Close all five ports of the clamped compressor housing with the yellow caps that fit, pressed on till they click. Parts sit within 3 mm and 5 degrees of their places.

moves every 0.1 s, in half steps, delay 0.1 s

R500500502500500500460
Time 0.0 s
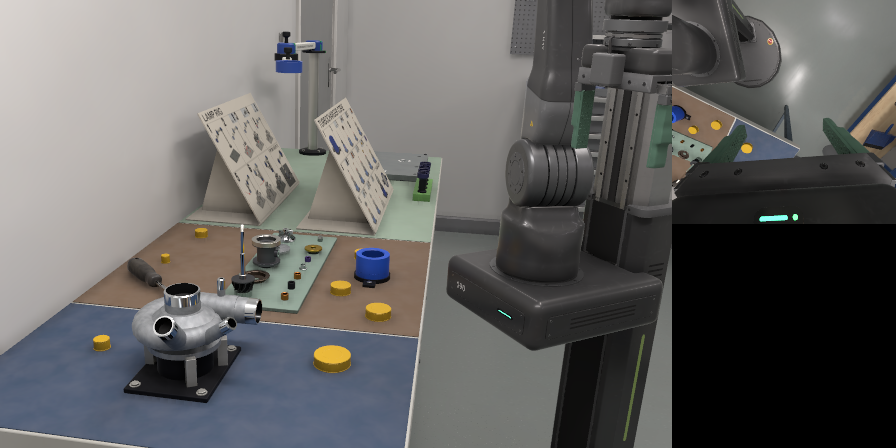C519 R587544456500600500543500410110e593461545

R482508512499498498460
R456522528499496498460
R432534547497494497460
R423542559497492495477
R422544565495492497500
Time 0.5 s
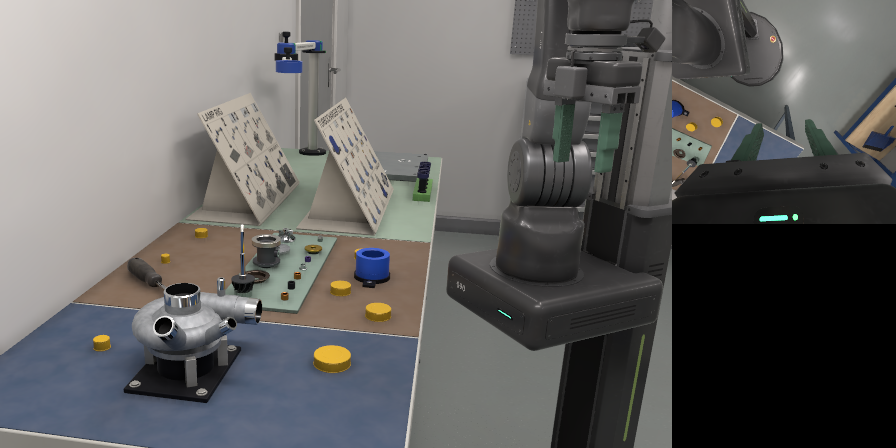C519 R577550463502600498546497411055e594461548

R421544566495492497500
R422542571494492499500
R421542573496492499500
R423542575496492501500
R425540576494492500500
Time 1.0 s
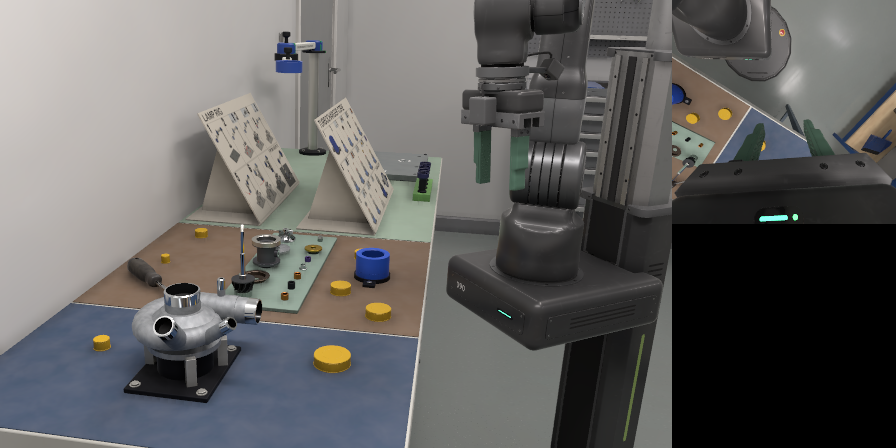C519 R556562481506600494552491415055e600462553

R430538581493494502500
R433538584493494504500
R440538590492494506500
R447538594494496509500
R456538598493498511500
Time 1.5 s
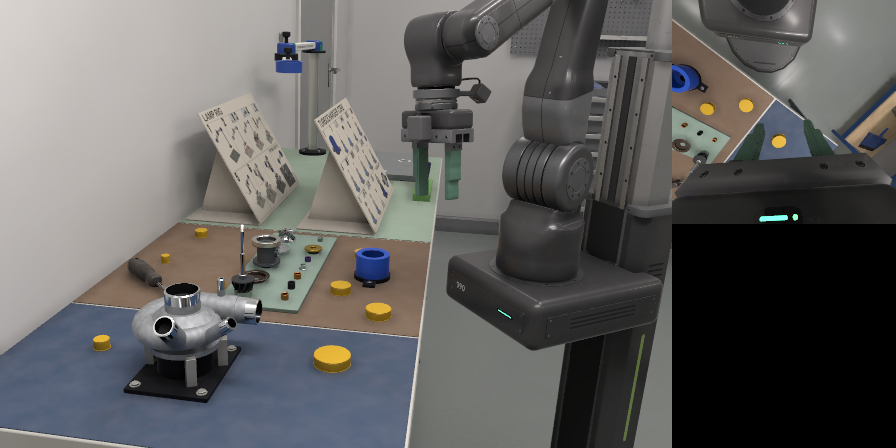C519 R539572503505599486557486419055e604461547

R464538600493498513500
R474540603495500513500
R482542601496500515500
R489542598497502518500
R494540596498502516500
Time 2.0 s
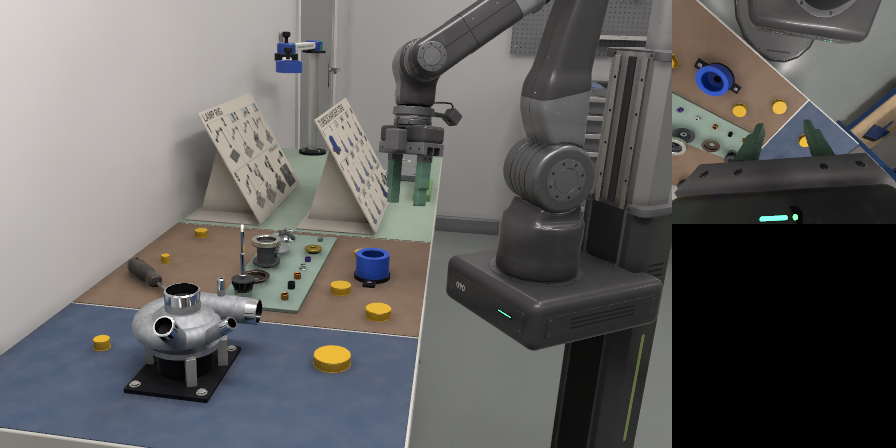C519 R531583530494598479559487421055e602461540

R496538590498502514500
R495536585500502515500
R493536583501502513500
R492536580499502512500
R488538579499504512500
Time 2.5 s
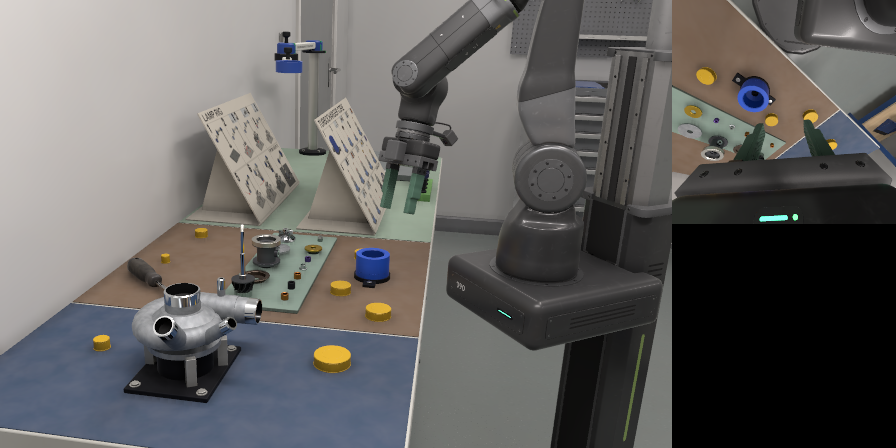C519 R530593553481595476559492420055e590461539

R488540579499502512500
R485544581499502512500
R483548582497502512500
R479554583497502514500
R477562583496502515500
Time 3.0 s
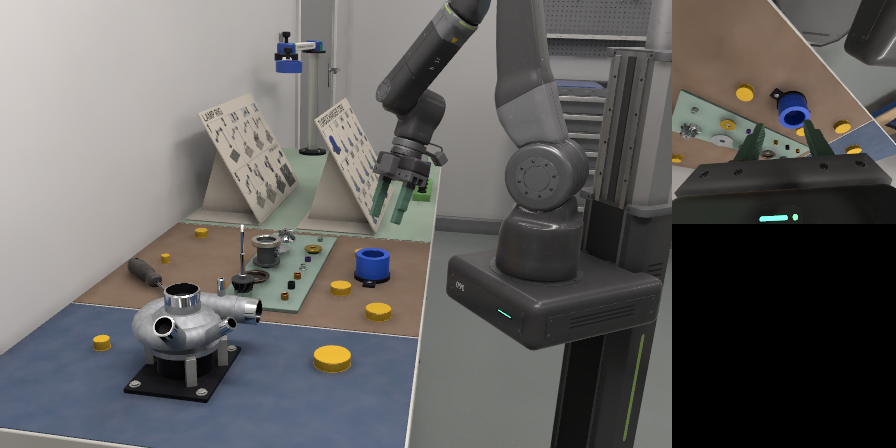C519 R526604575470592474558496419055e569465555

R477560573496502515500
R481552559497502514500
R489534536498502510500
R497514514
R500502500
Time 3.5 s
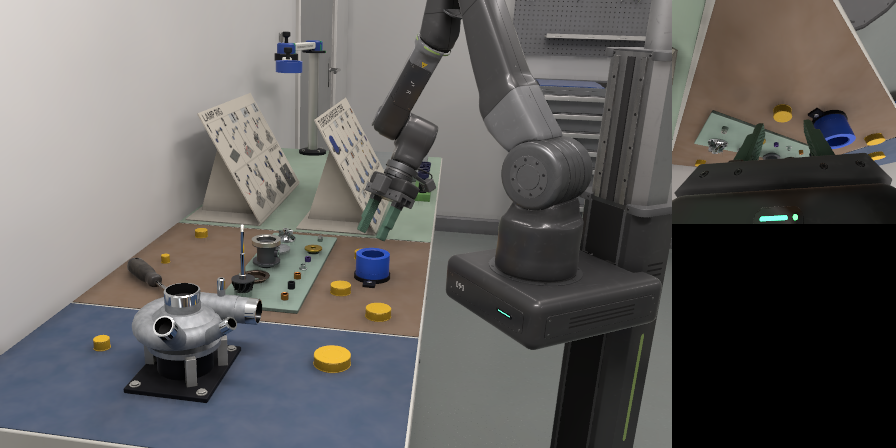C519 R521617590459586471557499418055e555477580

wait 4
R500498498
hold
hold
R499502498
R491520494
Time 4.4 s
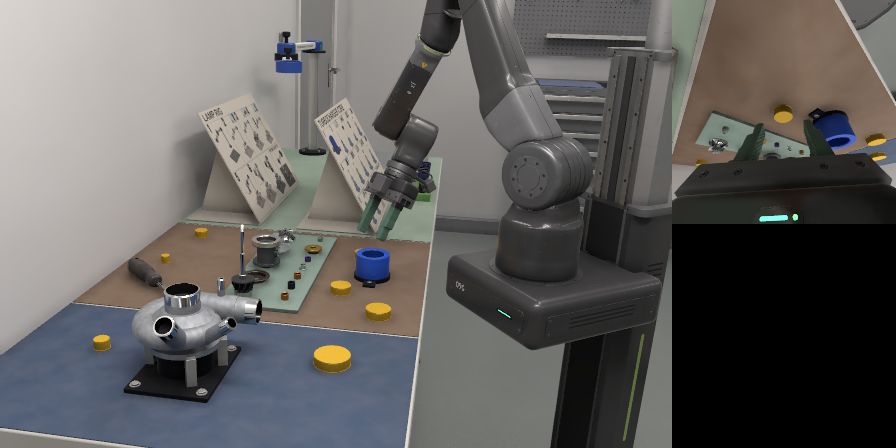C519 R521617590459586471557500418055e555477580

R483540487
R481542487
R484532490502500500500
R492520492
R496512493
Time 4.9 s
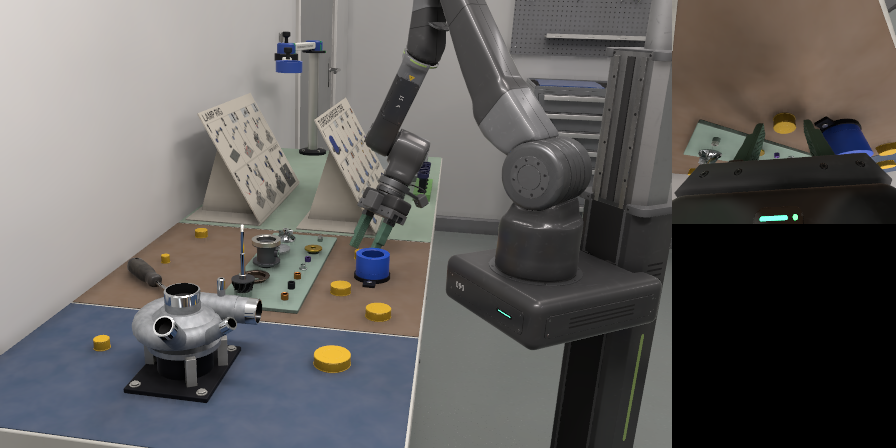C519 R517626588459587472557500418055e548483585

hold
R499500498
R500500498500500500460
R500500498500500500460
R500498498500500500460
hold
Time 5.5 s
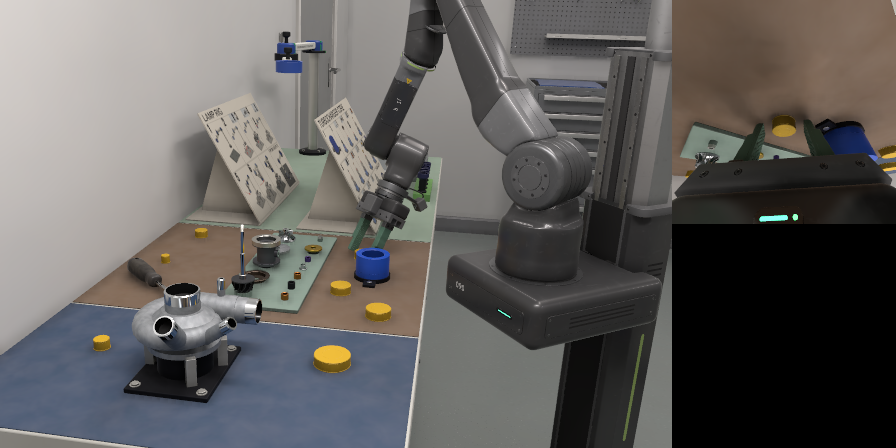C519 R516627587459587472557500418045e546484586

R500500498500500500466
hold
R502496500
R502482499
R499466496
R490458489503498497500
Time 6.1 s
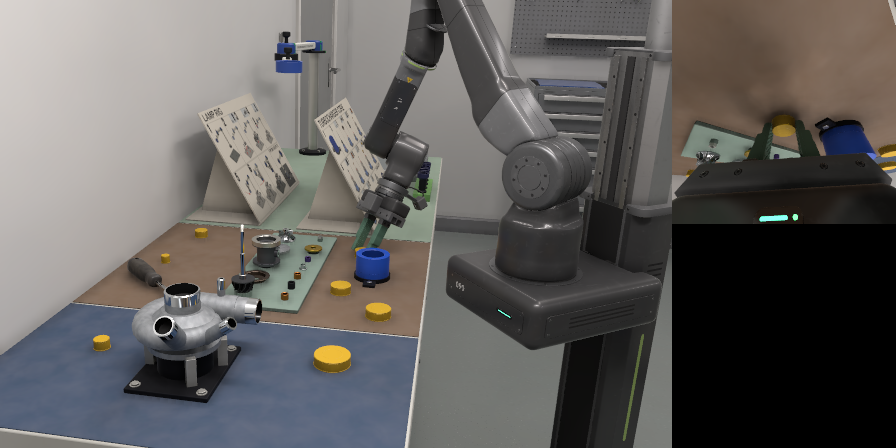C519 R516626587459587471557500418032e547483585

R482454483506496493500
R471446470508496492500
R465438460510496492500
R459438450510496492500
R457442442508496492500
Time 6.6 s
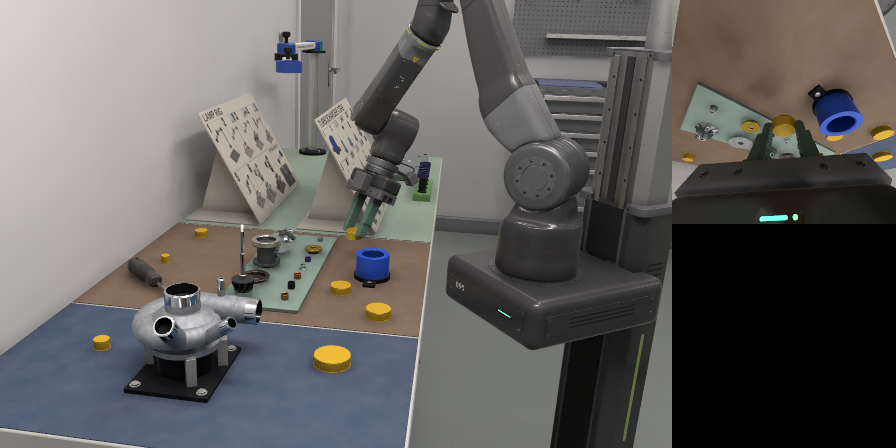C519 R510612582465590475559501420032e553473567

R456450431508496492500
R456458423508496492500
R454464414508496494500
R455468410508496494500
R454472404507496496500
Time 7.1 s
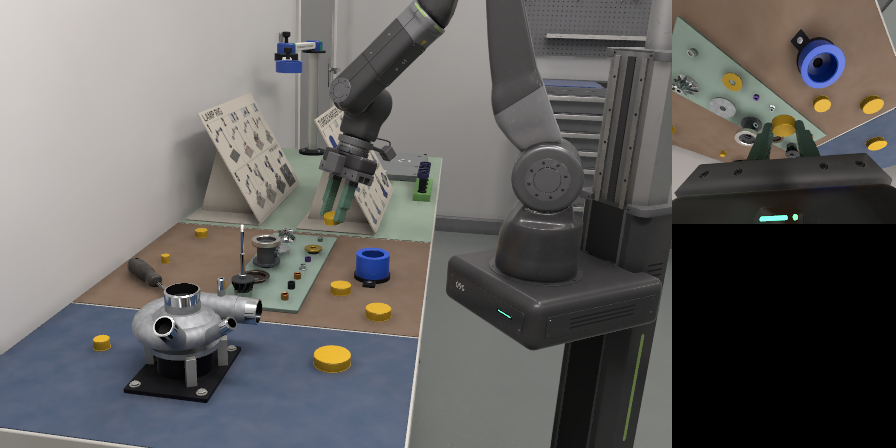C519 R498600563473594482563503422032e559467547

R455474402507498496500
R455476400509498496500
R455476400509498498500
R455476400508498500500
R457476402510498501500
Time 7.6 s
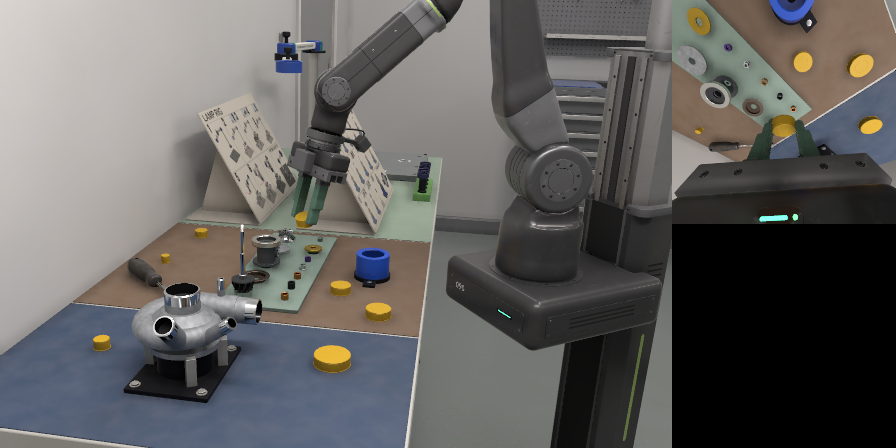C519 R486593537477597490565508424032e560466534

R457478402510498501500
R455480400510500501500
R455480400513500499500
R457482400515500500500
R460482399514500502500
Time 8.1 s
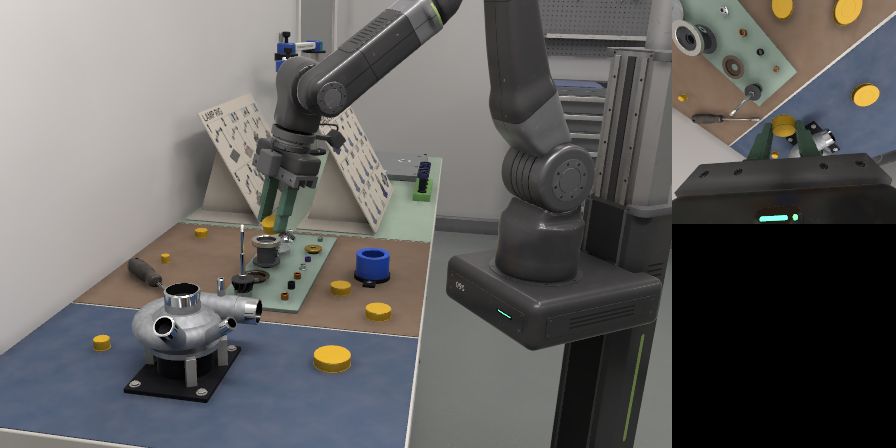C519 R474587510478597501566516426032e555469521

R462484399512500501500
R464484398512500501500
R464484398514500502500
R466484398516500502500
R466484398514500503500
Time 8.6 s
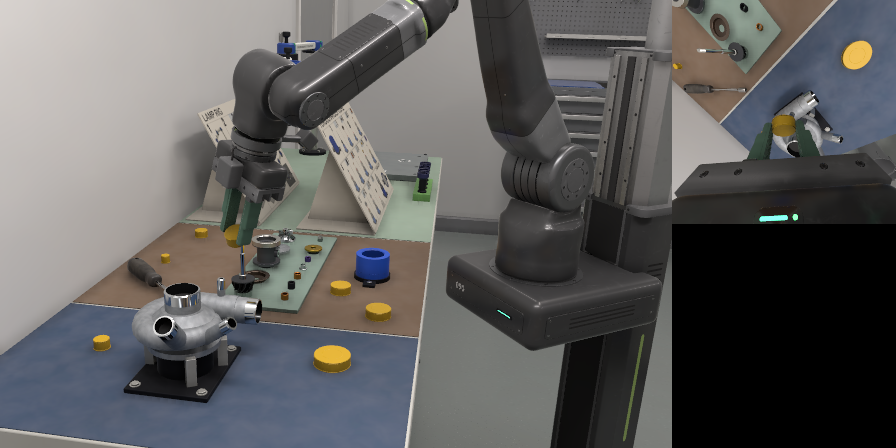C519 R463583482477596514566526429032e548476505

R466486398513500505500
R464490398515500506500
R460500399517502504500
R459512403517502504500
R457530410517502504500
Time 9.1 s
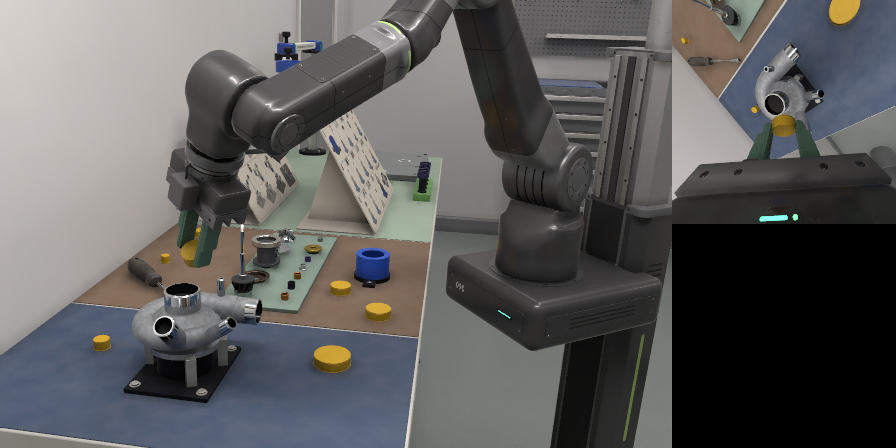C519 R454580454474592528564538433032e539491485

R458544421519502505500
R469544445515502504500
R483534469510500502500
R494516492503500503500
R499510504
